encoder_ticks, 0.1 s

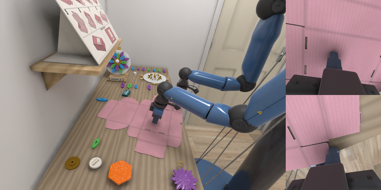R joints 3 -12 108 -3 -96 0, 359 -242 12, 0 -4 -100, -6 -100 4, 0. L joints -30 14 79 2 -84 26, 485 -28 16, 11 -11 -99, -7 -99 10, 0. Torso joints 717. Base. Camera 466 617 576, 13 -84 -53, -98 -20 7
2087,1916,3273,2019,954,2044,0,1710,2207,2943,2076,1088,2345,0,717,0,0,2048

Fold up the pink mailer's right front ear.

2094,1920,3277,2041,943,2039,0,1713,2206,2921,2083,1106,2341,0,716,0,0,2048
